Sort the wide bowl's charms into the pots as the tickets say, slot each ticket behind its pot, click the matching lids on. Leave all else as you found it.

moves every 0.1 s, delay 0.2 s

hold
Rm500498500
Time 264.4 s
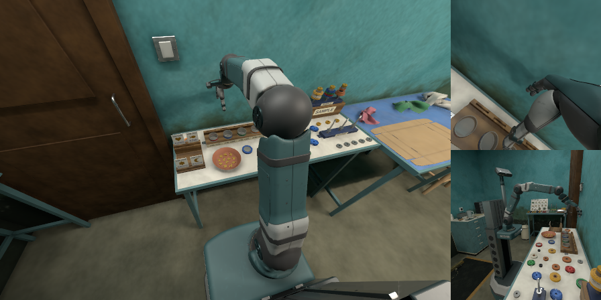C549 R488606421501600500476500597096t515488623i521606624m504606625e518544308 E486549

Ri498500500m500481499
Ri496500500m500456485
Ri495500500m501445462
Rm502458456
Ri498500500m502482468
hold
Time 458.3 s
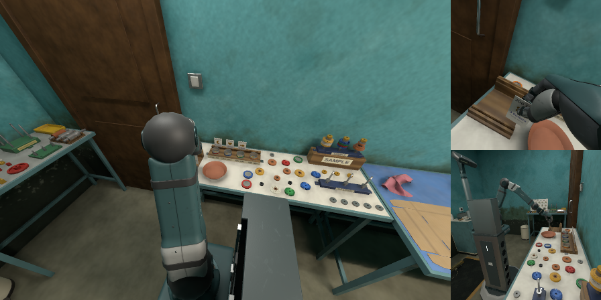C539 R447647415469594518526491596000t515541624i520553625m504553625e467545310 E421539

R500500500 B432500500
B431500500
B432500500
B433500500
B436500500
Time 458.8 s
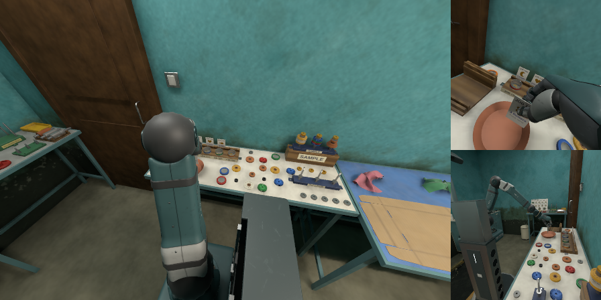C539 R446647415469593518526491596000t515541624i520553625m504553625e467545310 E421539

B440500500
B445500500
B452500500
Rt500509497 B459500500
B467500500
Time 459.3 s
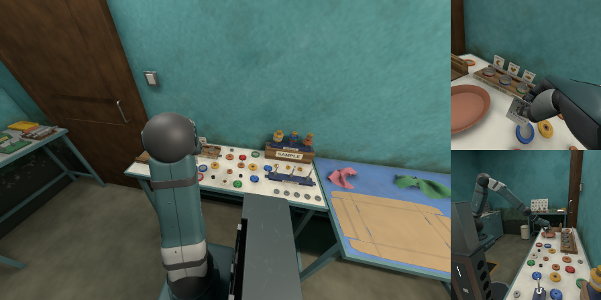C539 R446647415469593518526491596000t515541624i520553625m504553625e466545310 E421539

B475500500
B484500500
hold
hold
hold
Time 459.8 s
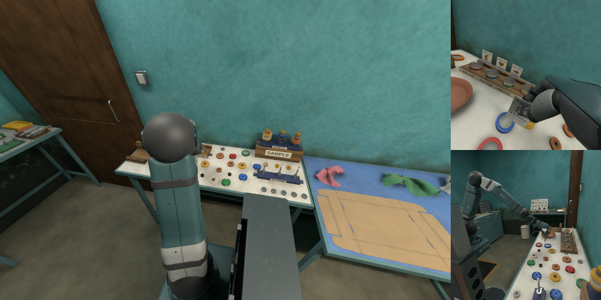C539 R446647415469593518526491596000t515541624i520553625m504553625e466545310 E421539

hold
hold
hold
R502495510500499499500
R504490522499499498500
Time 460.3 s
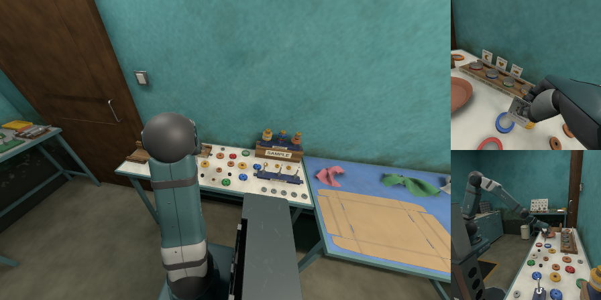C539 R446647415469594518526491596000t515541624i520553625m504553625e467545310 E421539

R506492535499499497500
R508496544500500497500
R509499548500501498500
R509500548500501498500
R509500548500500498500
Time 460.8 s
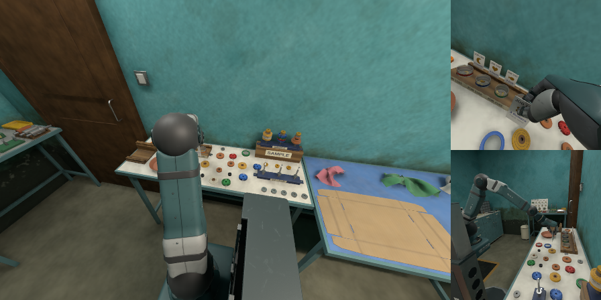C539 R450645434473595516525491596000t515541624i520553625m504553625e467551322 E421539

R510500549500500498500
R510501548500500498500
R509502546500500498500
R508507538
R506514528501500499500
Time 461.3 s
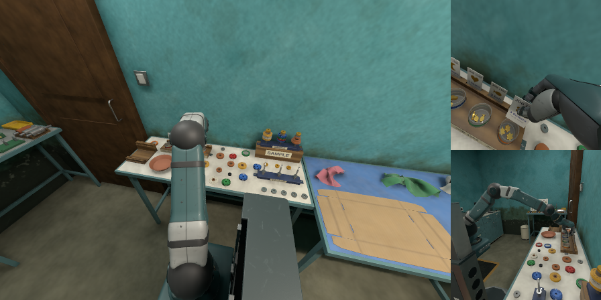C539 R455645460477596514525492597000t515541624i520553625m504553625e468567341 E421539

R503516516
R501515506
R501509500
R501503499
hold
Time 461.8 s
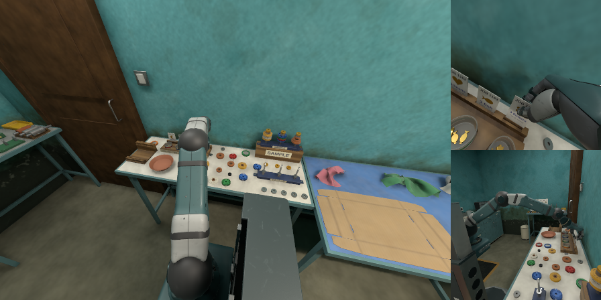C539 R456652468478596515525491597000t515541624i520553625m504553625e468576348 E421539

hold
R497499500500496496500
R494498500499492493500
R495498500499494495500
hold
hold
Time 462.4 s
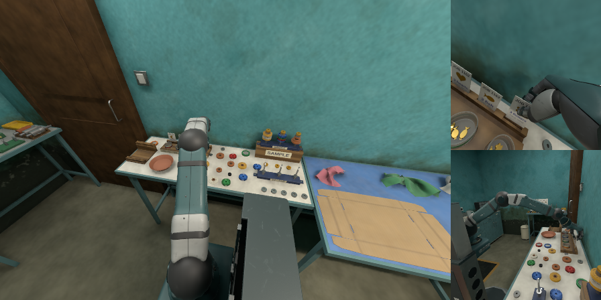C539 R455652468483598513517490598000t515541624i520553625m504553625e467577348 E421539

hold
R500502500
R501504501499501501500
R500507501
R499510501
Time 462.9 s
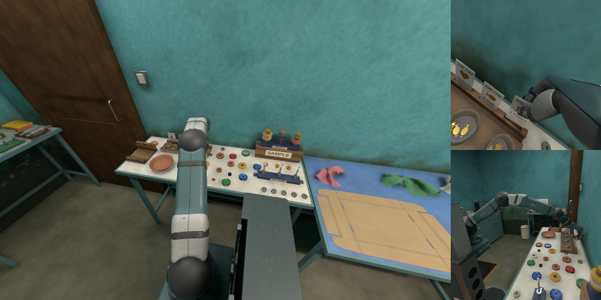C539 R455652468483598512517491598000t515541624i520553625m504553625e467578349 E421539

R500510500
R501508500
hold
hold
hold
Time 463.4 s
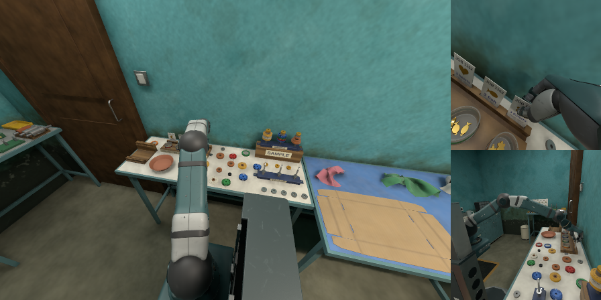C539 R455657468483598512517491598000t515541624i520553625m504553625e467579350 E421539

Rt500504499i500497499m500498499
Rt501500500i500499500m500499500
Rt500498500i500502500m500502500
Rt500496500i500504500m500505500
Rt500490500i500512500m500508499
Rt500478500i500517500m500520500
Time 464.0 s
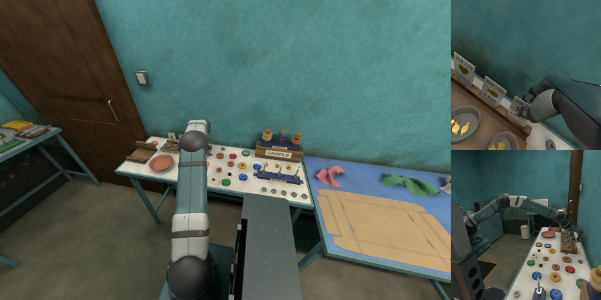C539 R455657468483598512517491598002t515538624i520555625m504555625e467579350 E421539

Rt500470500i500530500m500531500
Rt500476500
hold
hold
hold
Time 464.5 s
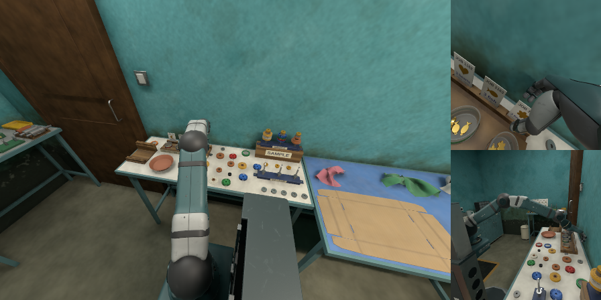C539 R455657468483598512517491598064t515508625i521587625m504587625e467579350 E421539

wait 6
R499499500
R499496500
R500491500
R501484500
R500478500
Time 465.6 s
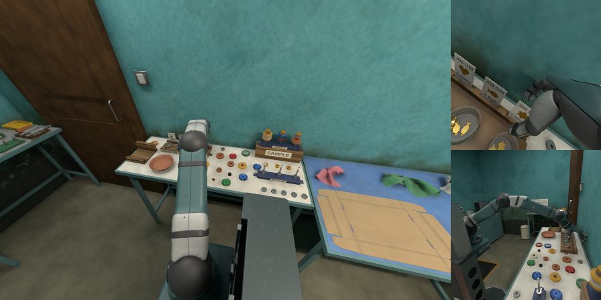C539 R455656468483598512517491598067t515506624i521588625m504588625e467579349 E421539

R506482498500501500500
R518494496500501499500
R531503493499502497500
R541508491498503497500
R546509490498503497500
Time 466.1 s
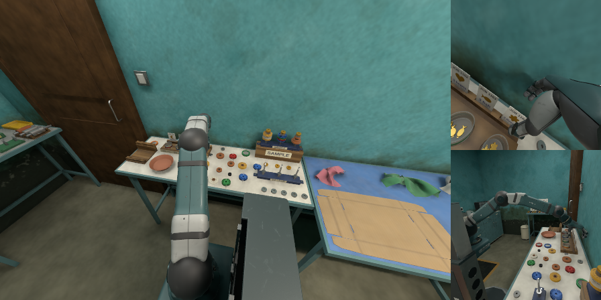C539 R461649467484598512519491598067t515506624i521588625m504588625e470575347 E421539

R549509489498503496500
R550510489497503496500
R551510489497504496500
R551511489497504497500
R551511489498503497500
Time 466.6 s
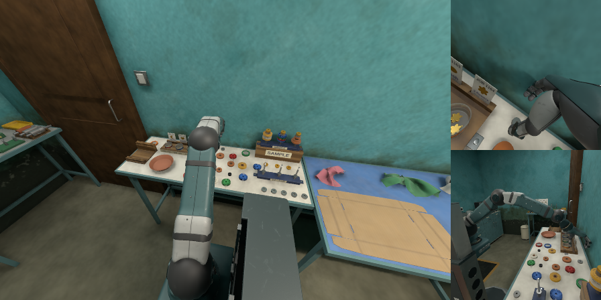C539 R486654461491599508524494597067t515506624i521588625m504588625e479573345 E421539

R550511489498503496500
R550511489497503497500
R549511490497503497500
R545512490498503497500
R537513491498503498500
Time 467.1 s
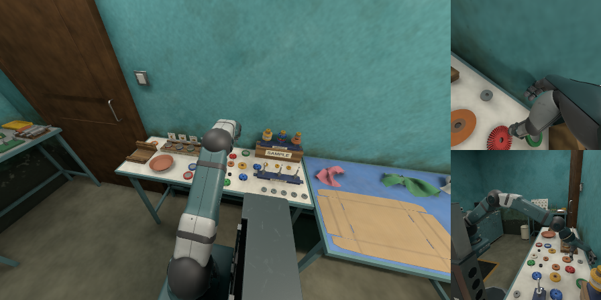C539 R513660455497600504530497595067t515506624i521588625m504588625e490576345 E421539

R528511494498502499500
R518509496499501499500
R508504498
R503500499
hold
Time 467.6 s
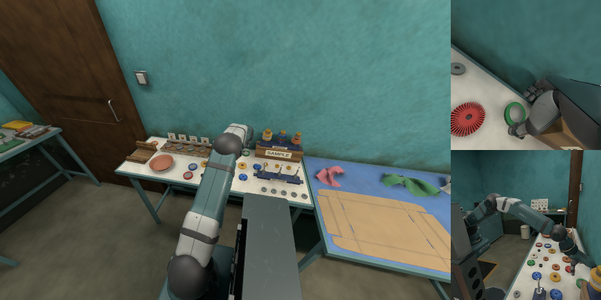C539 R528666452500600501533499594067t515506624i521588625m504588625e495579346 E421539

hold
R501510500
R502519501
R502520502
R501515501500500500500
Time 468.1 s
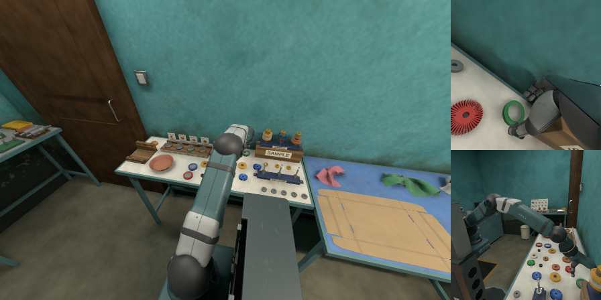C539 R529669452500600501533499594067t515506624i521588625m504588625e496581347 E421539

R500508499
R500502500
hold
hold
Rt500506500i501493500m500494500
Rt500512500i501487500m500488500
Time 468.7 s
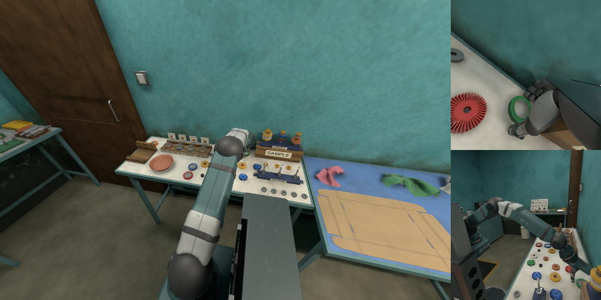C539 R529674452500600501533499594068t515505624i521588625m504588625e496584348 E421539

Rt500512500m500488500
Rt500504500i500498500m500499500
Rt501508499i499497500m500502500
Rt501514498i499493499m500500499
Ri499491499
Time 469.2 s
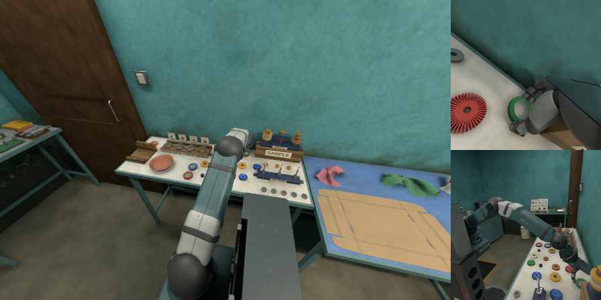C539 R529674452500600501533499594054t515512625i521580625m504580625e496584348 E421539

Rt501515498i500488498m500494499
Ri500487499
R500497500
R500491500i499488499
R500482500
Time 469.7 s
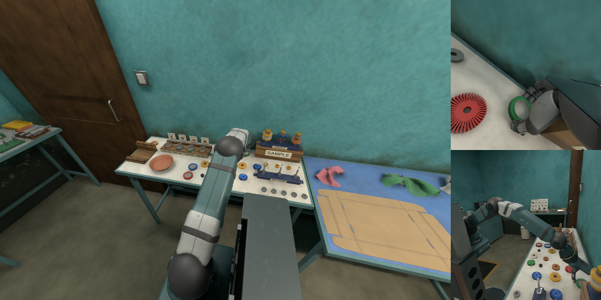C539 R529674452500600501533499594051t515513624i522579625m504579625e496583348 E421539

R500474500501500500500
R497464500502500500500
R490458500502499500500
R475466500502496499500
R460479501502494499500
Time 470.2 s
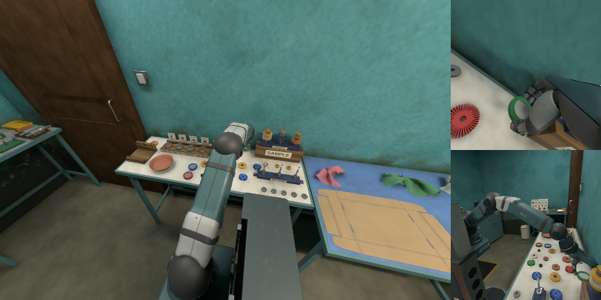C539 R527658452501600503533497594051t515513624i521579626m504579625e494575344 E421539

R452490501502493499500
R450497501502492500500
R448500502502492500500
R448500502502492500500
R448499501502492500500
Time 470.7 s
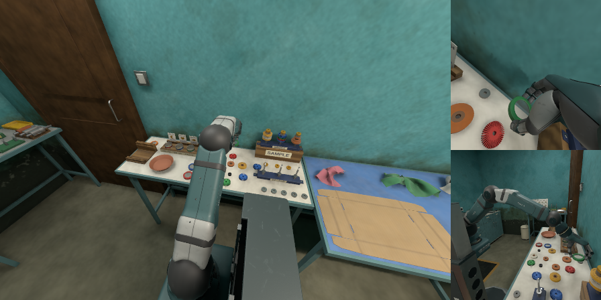C539 R503652453501600507520493598051t515513624i521579626m504579625e484568340 E421539

R448500501502492500500
R447501502502492500500
R448500502502492500500
R448500501502492500500
R448500501502492500500
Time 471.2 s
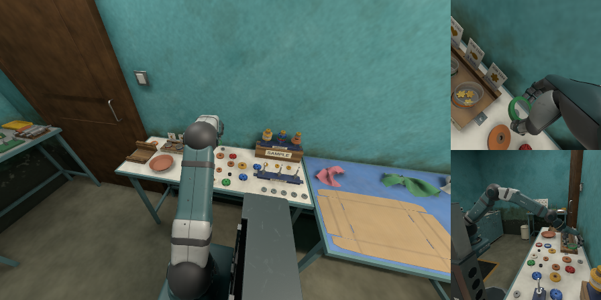C539 R475652454501599511505489599051t515513624i521579626m504579625e474565339 E421539

R448500501502492500500
R448500501502492501500
R448500501502492501500
R450501501502492501500
R458507501502494501500
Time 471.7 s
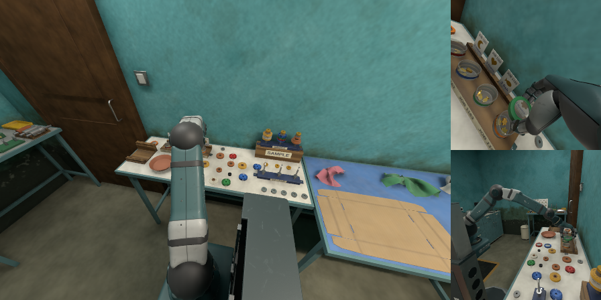C539 R447652455498599515489485598051t515513624i521579626m504579625e464566340 E421539

R469513500502495501500
R482516500
R493516500500499500500
R498510500
hold
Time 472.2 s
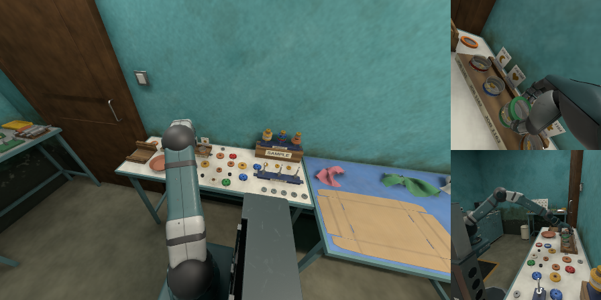C539 R434659456497598517482483597051t515513624i521579626m504579625e459570343 E421539

hold
hold
R500504500504498499500
R499508501507496498500
R499507501505497498500
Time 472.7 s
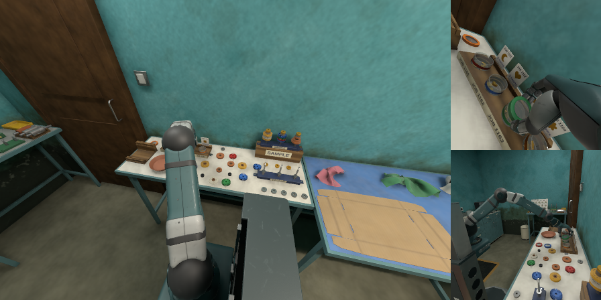C539 R433660456497598519481480596051t515513624i521579626m504579625e458571343 E421539

R500503502
R500502502
R500502502498500500500
R499502503493500499500
R499501503490500498500
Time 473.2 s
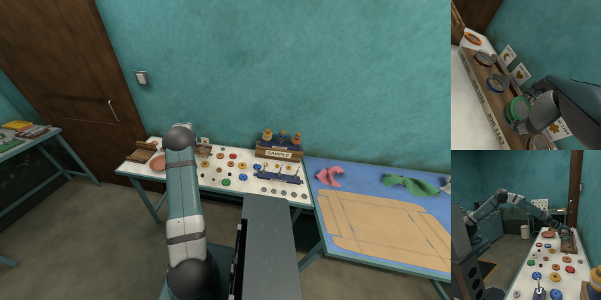C539 R433662457499597522478478595051t515513624i521579626m504579625e458572344 E421539

R499502503490500498500t500515499m501497500
R500502502492500498500
R500501501495500499500
R500501500
hold
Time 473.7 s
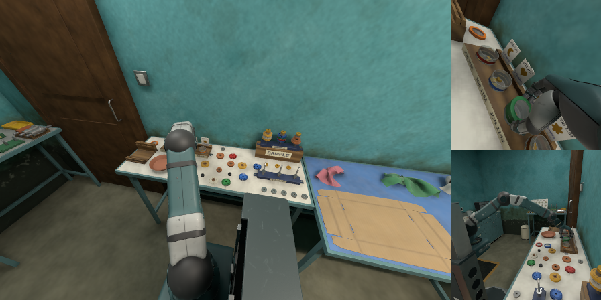C539 R433663457502600507478494597051t514513625i521579626m504579625e458577347 E421539

hold
Rt501510499i500493499m500497499
Rt500502500i500498500m500499500
Rt500498500i500502500m500502500
R500500500t500496500i500504500m500504500
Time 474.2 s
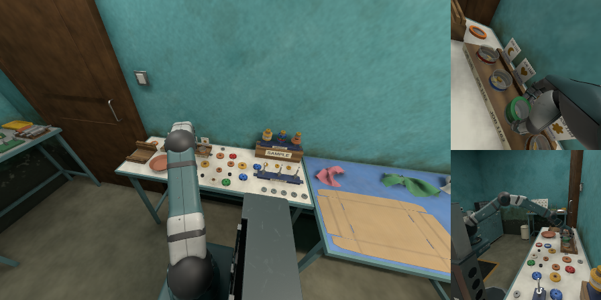C539 R433663457502600507478494597052t514512625i522580626m504579625e457577347 E421539

Rt500496500i500505500m500505500
hold
Rt501499500
hold
hold
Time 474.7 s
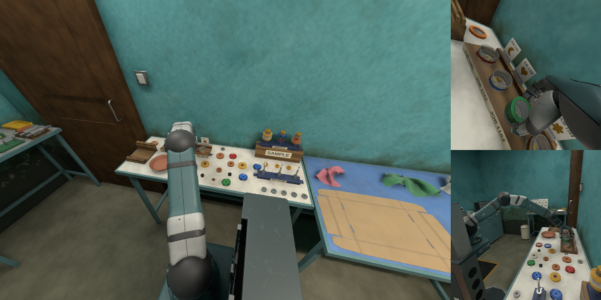C539 R433663457502600507478494597062t514508625i522585626m504585625e457577347 E421539

R500498500
R500496500
R500492500
R500490500
hold
hold
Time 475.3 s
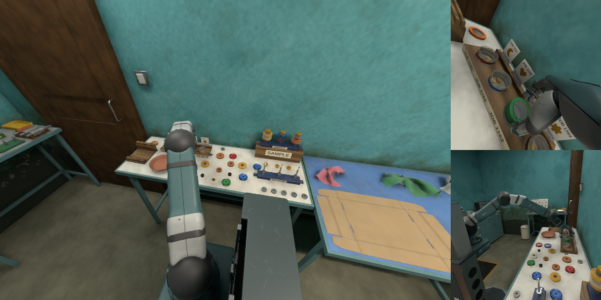C539 R433661457502600507478494597062t515508625i522585626m504585625e458576346 E421539

hold
hold
Rt500508500i499492500m500492500
Rt500512500i499489500m500488500
Rt500511500i500488500m500488500
Rt500510500i500488500m500488500
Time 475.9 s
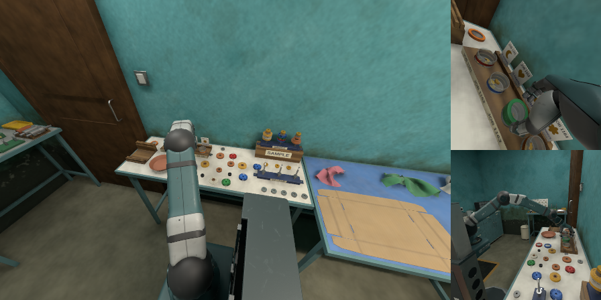C539 R433660457502600507478494597049t515514625i521579626m504578626e458576346 E421539

Rt500509500i500494500m500495500
Rt500503500i500495500m500495500
Rt500504500
Rt500503499i500495499m500497499
Rt500502500i500499500m500499500
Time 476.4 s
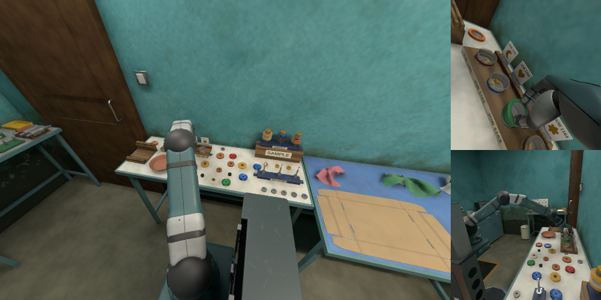C539 R433660457502600507478494597028t515525625i521567626m504567626e458576346 E421539

Rt500501500
R500500499499500500500i500501500
R500500499496502501500
R500501498495504502500
R500503499497503502500
R500504500
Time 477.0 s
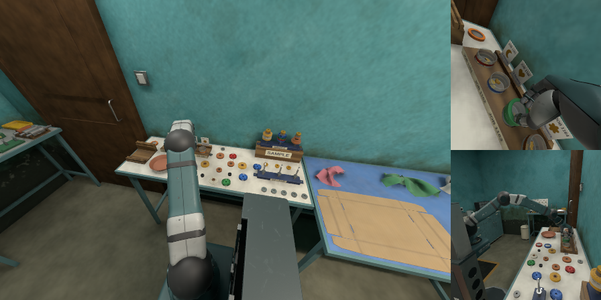C539 R433661457500600502481498598025t515527625i521566625m504566626e458577347 E421539

R500506500
R500508499t500501500
R500510499
R500513499
R500515499m500501500
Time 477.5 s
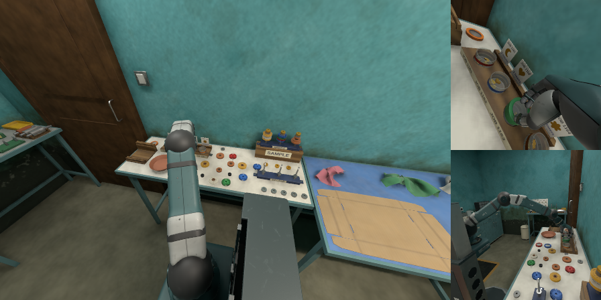C539 R433661457499600502482498598025t515527625i521566625m504566625e457577348 E421539

R500517499
R500520500t501501500
R500522500
R500502502
Rm500499500
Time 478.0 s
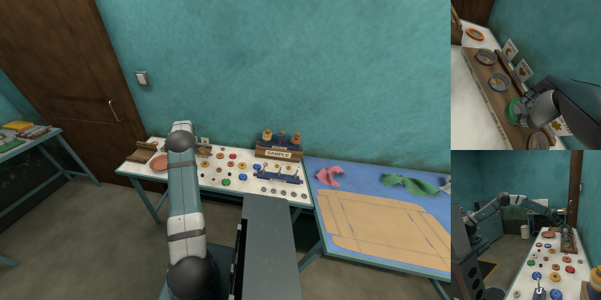C539 R432661458499600502482498598024t514528624i521566625m504567625e457578349 E421539

hold
hold
Rt500499500
hold
R500502499t500493500i500506500m500506500
